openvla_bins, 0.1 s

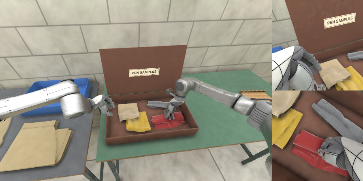R 209 184 724, -8 99 -10, -11 9 99, 0, tips 28 93 112, 24 102 116, 6 91 120, -15 84 115. L -132 105 641, 44 62 66, 12 68 -72, 35, tips 14 -25 134, 25 -76 135, 7 -76 135, -11 -44 72. Base. Camera 1512, 0 -73 -69

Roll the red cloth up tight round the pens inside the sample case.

128 127 129 128 128 128 0 128 128 128 128 128 128 128 128 128 128 128 128 128 128 128 128 128 128 86 128 128 128 128 128 128 128 128 128 128 128 128 128 128 128
